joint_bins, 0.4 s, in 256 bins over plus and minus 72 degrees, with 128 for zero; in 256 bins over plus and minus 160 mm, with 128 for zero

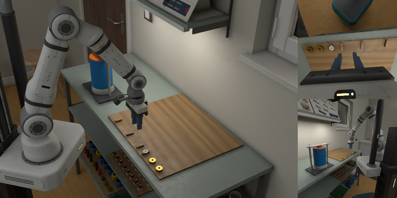R joints -34 16 126 1 37 -11, 395 225 120, 0 1 -100, -70 71 1, 34. Torso joints 531. Base. Camera 764 -1030 1099, -20 81 -54, 97 25 0

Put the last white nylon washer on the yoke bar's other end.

144 139 126 128 119 112 80 128 128 128 128
